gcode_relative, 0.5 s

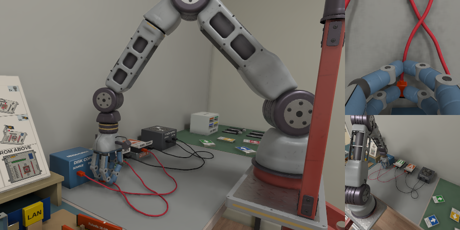R 766 230 25, -1 0 -100, 0 100 0, 0, tips 18 -5 148, 18 7 148, -18 8 145, -18 -11 145. Base. Camera 235 745 346, 50 -85 -15, -85 -52 6

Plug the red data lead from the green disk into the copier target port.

G91 G1 X0.1 Y-0.1 Z-2.3 A0.0 B0.0 C0.0 S26.2
M100 (thumb) 0.1 -46.7 17.9
M100 (index) 0.0 54.4 27.2
M100 (middle) 0.0 44.0 22.0
M100 (ring) 0.0 -43.1 22.7
